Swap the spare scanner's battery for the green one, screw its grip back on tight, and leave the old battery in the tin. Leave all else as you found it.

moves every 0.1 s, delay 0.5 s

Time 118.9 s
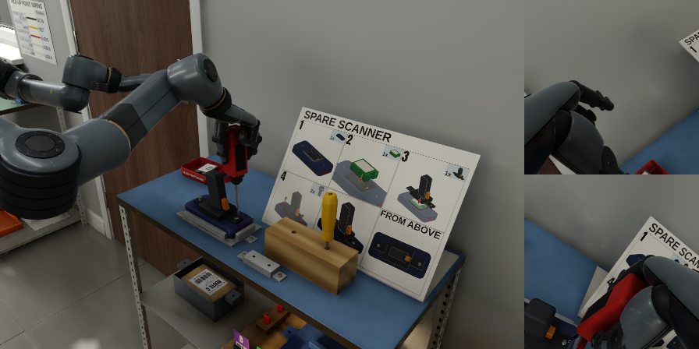C528 R484599467500600499577500564036t518518623i526571625m506570624r486543556e427561369 L436593524549586511428547449071t517513622i529395624m506457575r487460567e319581553

hold
R500495500
R499491499500501500500
R494491498500504500500
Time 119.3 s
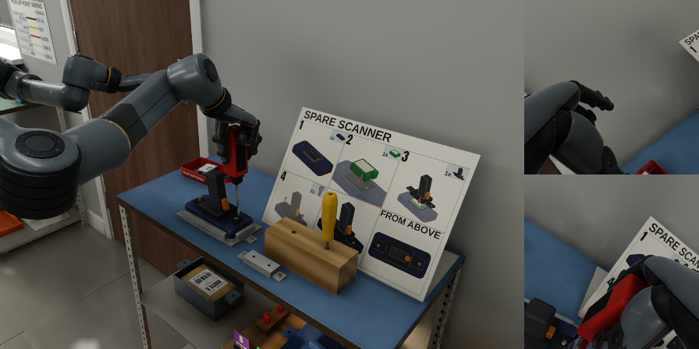C528 R484599467500600499577500564036t517518623i526571625m506570624r486543556e427561369 L436593524549586511428547449071t517513622i529395624m506457575r487460567e319581553

R488493497501507501500
R483493496501511501500
R480492495501513501500
R476492497501514501500e498500495
R474493501501513501500e499502499
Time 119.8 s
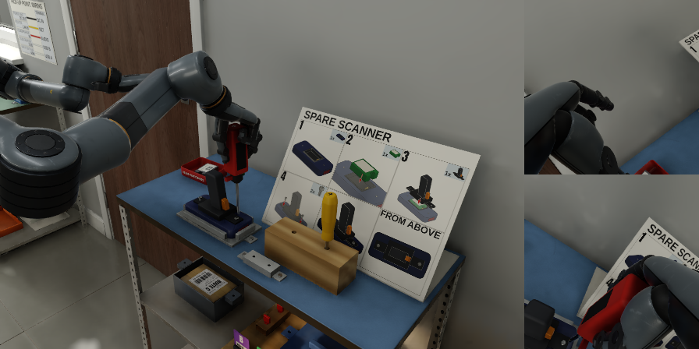C528 R484597467500600499577500563036t516518623i526571625m506570624r486543556e427560369 L436593524549586511428547449071t517513622i529395624m506457575r487460567e319581553

R471496510501509501500
R469498520500505501500
R472500528
R478501532
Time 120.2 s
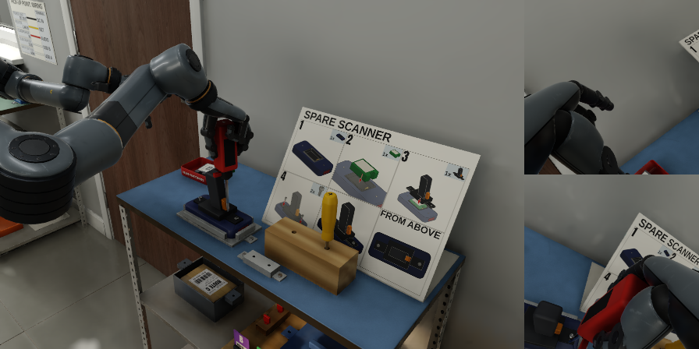C528 R477595465499600501586500551036t516518623i526571625m506570624r486543556e426561367 L436593524549586511428547449071t517513622i529395624m506457575r487460567e319581553

R488502533
R497502532
R501502526
R502501520
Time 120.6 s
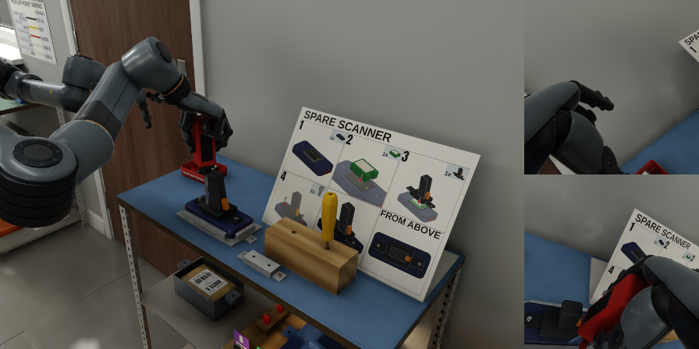C528 R465593469498600503592500538036t516518623i526571625m506571624r486543556e426564370 L435593524549586511428547449071t517513622i529395624m506457575r487460567e319581553

R501500511
hold
hold
R500498499
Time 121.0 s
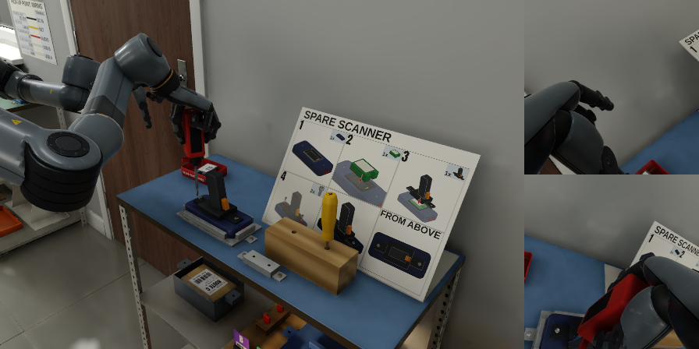C528 R460594483498600502592501538036t516518623i526570625m506571624r486543556e429566383 L435593524549586511428547449071t517513622i529395624m506457575r487460567e319581553

hold
hold
hold
hold
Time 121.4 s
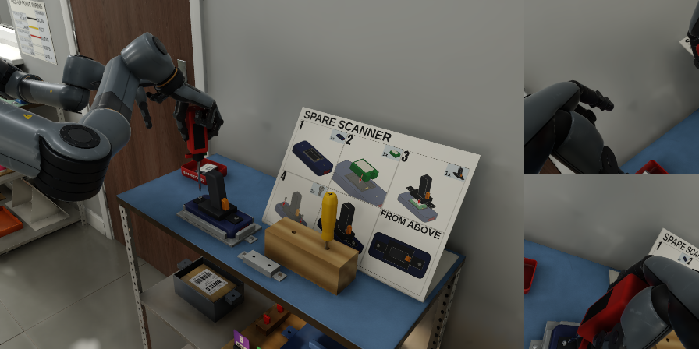C528 R460595489498600502592501538036t516518623i526570625m506571624r486543556e429566389 L435593524549586511428547449071t517513622i529395624m506457575r487460567e319581553

hold
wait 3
R498500501
R497501501501500500500
R497505501
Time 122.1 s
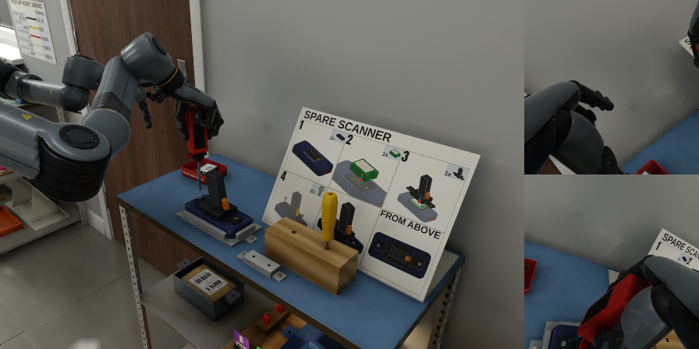C528 R460595489498600503592501538036t516518623i526570625m506571624r486543556e429566388 L436593524549586511428547449071t517513622i529395624m506457575r487460567e319581553

R499508500e499501498
R500509500e499501498
R500508500e499502499
R499508500e499503499
R499508500e499503499
R499508499e498503499
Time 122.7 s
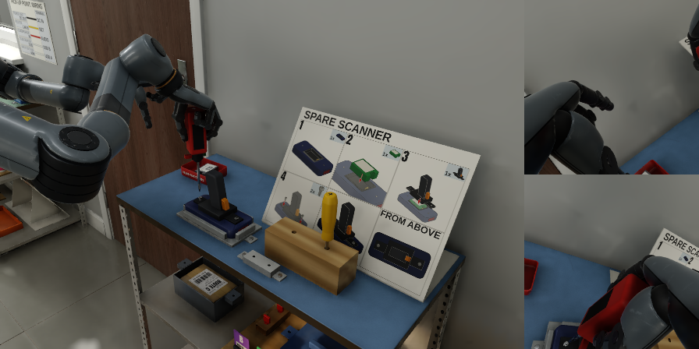C528 R460596489498600504592500538036t516518623i526570625m506571624r486543556e429567388 L435593524549586511428547449071t517513622i529395624m506457575r487460567e319581553

R500510499e498503499
Rt505536489i499481495
hold
R500509499
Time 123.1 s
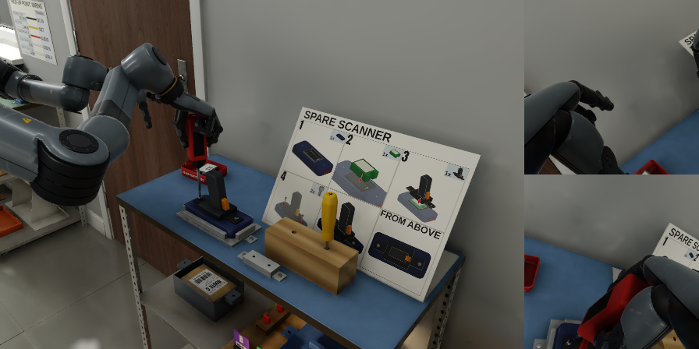C528 R460600490498600504592500538036t516518623i526570625m506571624r486543556e429568388 L435593524549586511428547449071t517513622i529395624m506457575r487460567e319581553

hold
hold
R500511499
R500512499
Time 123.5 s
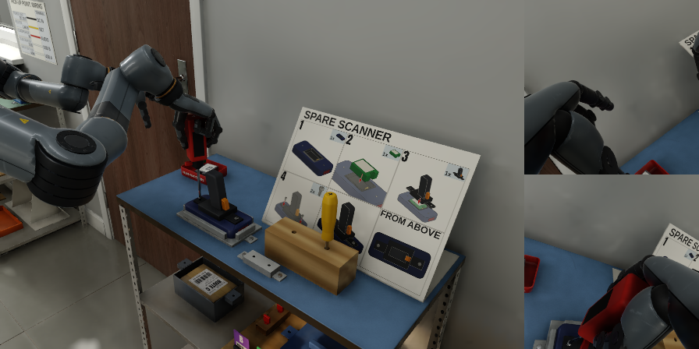C528 R459600490499600504592499538036t516518623i526570624m506570623r486543556e428568388 L435593523549586511428548449071t517513622i529395624m506457575r487460567e319581553

R500512499
hold
R500512499499501501500
R500512499
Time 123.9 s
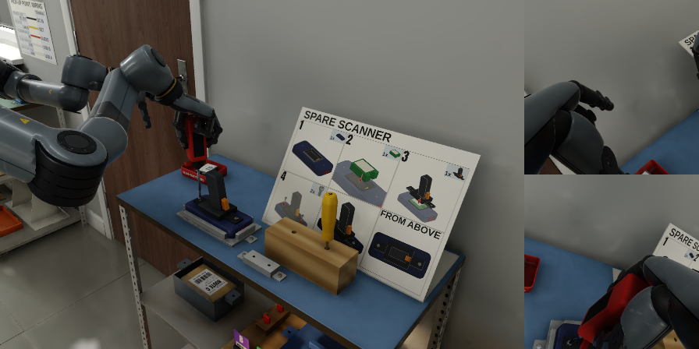C528 R459600490499600504592499538036t516518623i526570625m506570623r486543556e428568388 L435593524549586511428548449071t517513622i529395624m506457575r487460567e319581553

hold
hold
R501512499
hold
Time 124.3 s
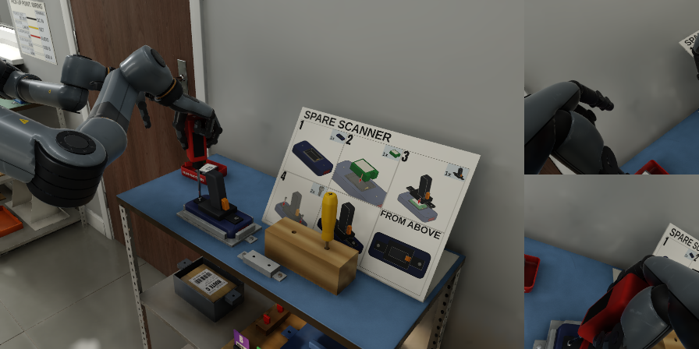C528 R459601490499600504592499538036t516518623i526570625m506570623r486543556e428568388 L435593523549586511428548449071t517513622i529395624m506457575r487460567e319581553

R500512498
hold
R500512499
R500512499499501501500
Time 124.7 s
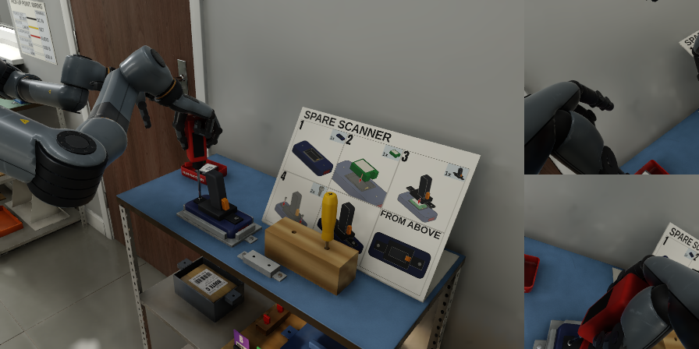C528 R459601490499600504593499538036t516518623i526570625m506570623r486543556e428568388 L435593523549586511428548449071t517513622i529395624m506457575r487460567e319581553

hold
hold
R501512499
hold
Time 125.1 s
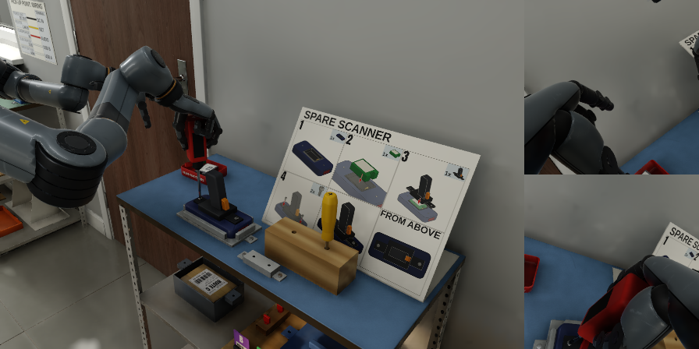C528 R459601490499600504593499538036t516518623i526570625m506570623r486543556e428568388 L435593523549586511428548449071t517513622i529395624m506457575r487460567e319581553

R500512498t506537488m500483494
R500512498500501501500
hold
hold
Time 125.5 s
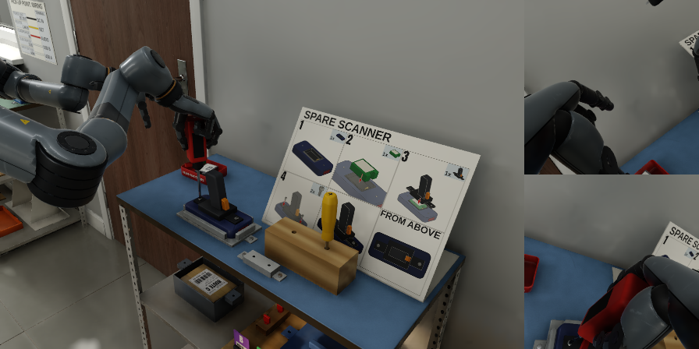C528 R459601490499600504593499537036t516518623i526570625m506570623r486543556e428569388 L435593524549586511428548449071t517513622i529395624m506457575r487460567e319581553

hold
Rt513536489m500479493
hold
R501500500500500500500t515536489
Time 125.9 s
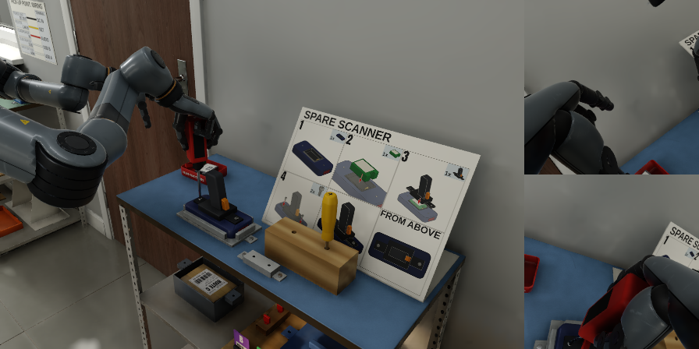C528 R459601490499600505593499537036t514519623i526570625m506571624r486543556e428569388 L435593524549586511428548449071t517513622i529395624m506457575r487460567e319581553

hold
hold
R501501500t515537489
hold
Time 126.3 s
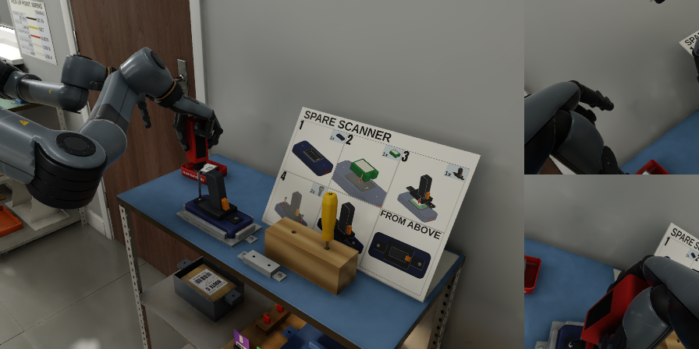C528 R459601490499600505592499539035t510519623i526569625m506573624r486543556e428569388 L435593524549586511428548449071t517513622i529395624m506457575r487460567e319581553

hold
Rt516537488
hold
R500501500
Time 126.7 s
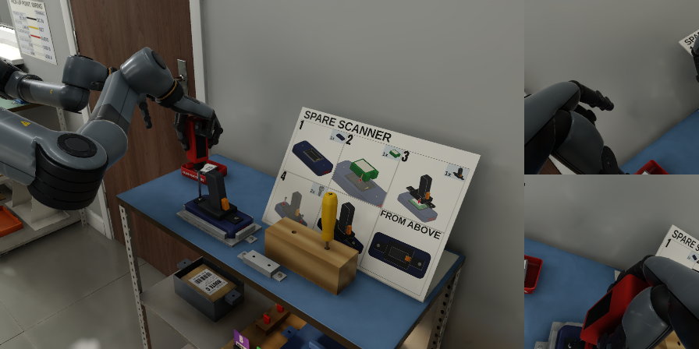C528 R460601490499600506591498541036t511519623i526569625m506572624r486543556e428569387 L436593524549586511428547449071t517513622i529395624m506457575r487460567e319581553

hold
hold
Rt517537488
hold
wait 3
